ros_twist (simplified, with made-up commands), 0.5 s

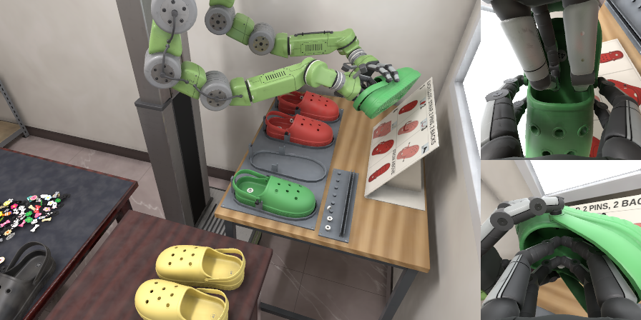R 629 98 277, 82 40 -41, 30 -91 -29, 0, tips 18 -6 147, 18 6 147, -18 5 146, -18 -5 146. L 642 115 284, 62 -71 -32, -30 16 -94, 110, tips 18 62 148, 18 -63 149, -18 -54 146, -18 53 147. Base. Camera 571 -1011 898, -28 70 -66, 94 34 -3

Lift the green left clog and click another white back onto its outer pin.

right_twist: {linear: {x: -0.005, y: 0.000, z: -0.020}, angular: {x: 0.00, y: 0.00, z: 0.00}}
right_gripper: {position: 0.000}
right_thumb: {thumb_x: 0.000, thumb_y: 0.000, thumb_z: 0.000}
right_index: {index_x: 0.000, index_y: 0.002, index_z: 0.000}
right_middle: {middle_x: 0.000, middle_y: 0.005, middle_z: 0.000}
right_ring: {ring_x: 0.000, ring_y: -0.005, ring_z: 0.001}
left_twist: {linear: {x: 0.007, y: -0.001, z: 0.019}, angular: {x: 0.00, y: 0.00, z: 0.00}}
left_gripper: {position: 0.094}
left_thumb: {thumb_x: 0.000, thumb_y: 0.000, thumb_z: 0.000}
left_index: {index_x: 0.000, index_y: 0.000, index_z: 0.000}
left_middle: {middle_x: 0.000, middle_y: 0.000, middle_z: 0.000}
left_ring: {ring_x: 0.000, ring_y: 0.000, ring_z: 0.000}
cmd_vel: {linear: {x: 0.000, y: 0.000}, angular: {z: 0.000}}
